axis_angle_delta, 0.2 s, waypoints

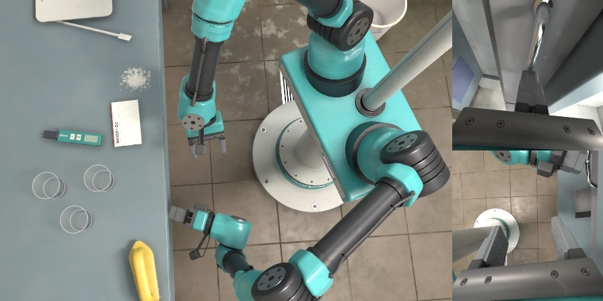R 465 -46 187, 12 56 -82, 98 -21 0, 66. L 628 67 53, 77 -63 -6, 5 -4 100, 0. Camera 519 183 1374, -8 -17 -98, -92 39 1

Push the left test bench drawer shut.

right position: 0.0 -0.1 0.0; rotation: 0.17 0.36 -0.92 0.1
left position: 1.1 -0.3 0.0; rotation: 0.21 -0.84 0.50 0.1
